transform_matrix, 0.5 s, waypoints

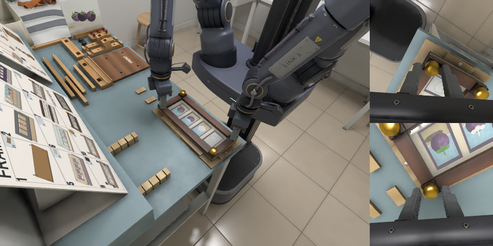R 392 -118 64, 0 0 -100, 40 91 0, 34. L 285 158 65, 0 -1 -100, 91 42 0, 33. Base. Camera 742 344 634, -47 -44 -77, -74 67 7
right matrix: -0.914 0.405 0.000 0.392 0.405 0.914 0.005 -0.118 0.002 0.004 -1.000 0.064; gripper: 0.034
left matrix: -0.422 0.907 0.003 0.285 0.907 0.422 -0.009 0.158 -0.009 -0.001 -1.000 0.065; gripper: 0.033
base: 0.000 0.000 0.000

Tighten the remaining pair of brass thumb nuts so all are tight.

right matrix: -0.990 -0.143 0.000 0.391 -0.143 0.990 -0.004 -0.118 0.001 -0.004 -1.000 0.060; gripper: 0.013
left matrix: -0.692 0.722 0.004 0.284 0.722 0.692 -0.007 0.158 -0.008 -0.002 -1.000 0.060; gripper: 0.013
